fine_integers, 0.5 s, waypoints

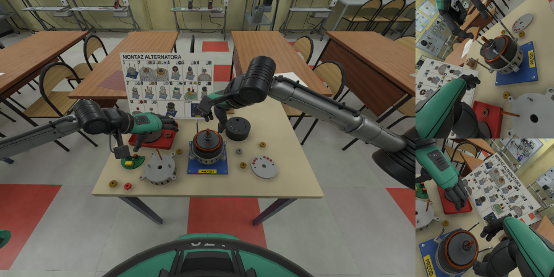R 440 -22 1024, 1 0 -100, 84 54 1, 47, tips 15 16 124, 24 78 125, 6 78 125, -10 41 65, -22 40 58. L 435 181 945, 19 8 -98, -57 82 -5, 96, tips 15 29 113, 21 -123 113, 4 -123 115, -12 -123 111, -29 -118 92. Base. Head 0 48. Camera 104 1 1366, 63 0 -78, 0 -100 0
44036,-2205,102392,15076,27478,53,4725,1462,1559,12431,2398,7761,12545,646,7807,12533,-980,4084,6453,-2186,3978,5788,43544,18095,94499,-8906,28001,238,9600,1527,2870,11301,2106,-12264,11326,417,-12299,11451,-1238,-12341,11101,-2855,-11779,9160,0,0,0,-16,8367

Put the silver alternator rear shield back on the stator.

43745,-18037,102393,10431,29552,70,4764,1466,1544,12433,2394,7694,12531,642,7758,12523,-980,3983,6574,-2128,3876,5955,37235,18013,93614,-2577,28283,325,9600,1540,2877,11263,2100,-12268,11332,416,-12318,11445,-1255,-12398,11028,-2910,-11950,8967,13,3,1,-14,8367
